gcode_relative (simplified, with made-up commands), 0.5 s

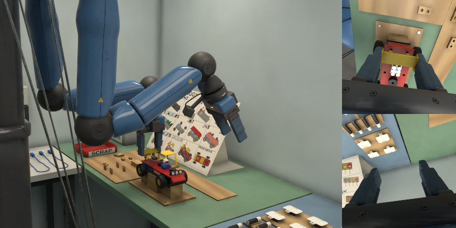R 439 -281 259, 50 -7 -87, 14 99 0, 68. L 388 80 115, 0 0 -100, 100 -2 0, 57. Base. Camera -414 -1189 595, 56 80 -23, 82 -57 2

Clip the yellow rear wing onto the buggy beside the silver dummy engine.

T2 G91 G1 X-0.7 Y0.5 Z-12.4 A0.0 B0.0 C0.0 S46.8
